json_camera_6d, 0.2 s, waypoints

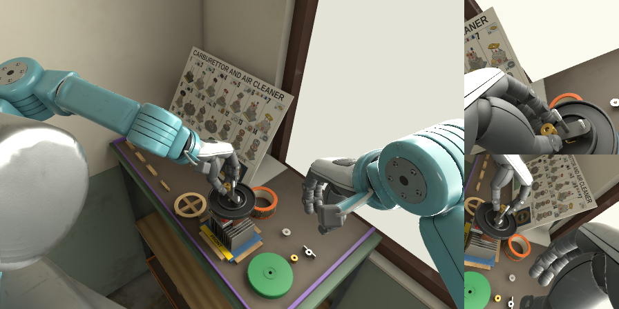R 133 94 448, -4 77 64, -16 -64 75, 23, tips 15 28 124, 23 65 125, 7 65 126. L -14 66 626, 19 81 55, -56 55 -62, 12, tips 17 -34 124, 24 -62 125, 6 -61 125. Base. Camera 620, 4 -77 -64
{"right": {"position": [0.133, 0.094, 0.448], "rotation": [-0.986, 0.076, -0.149, -0.163, -0.637, 0.754], "gripper": 0.023, "thumb": [0.015, 0.028, 0.124], "index": [0.023, 0.065, 0.125], "middle": [0.007, 0.065, 0.126]}, "left": {"position": [-0.014, 0.066, 0.626], "rotation": [0.805, 0.189, -0.562, -0.561, 0.549, -0.619], "gripper": 0.012, "thumb": [0.017, -0.034, 0.124], "index": [0.024, -0.062, 0.125], "middle": [0.006, -0.061, 0.125]}, "base": [0.000, 0.000, 0.000]}

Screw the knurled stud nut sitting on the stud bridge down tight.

{"right": {"position": [0.134, 0.095, 0.448], "rotation": [-0.986, 0.075, -0.150, -0.163, -0.637, 0.753], "gripper": 0.023, "thumb": [0.015, 0.028, 0.124], "index": [0.023, 0.065, 0.125], "middle": [0.007, 0.065, 0.126]}, "left": {"position": [-0.012, 0.066, 0.626], "rotation": [0.974, -0.101, -0.203, -0.082, 0.678, -0.731], "gripper": 0.013, "thumb": [0.017, -0.034, 0.124], "index": [0.024, -0.062, 0.124], "middle": [0.006, -0.061, 0.125]}, "base": [0.000, 0.000, 0.000]}
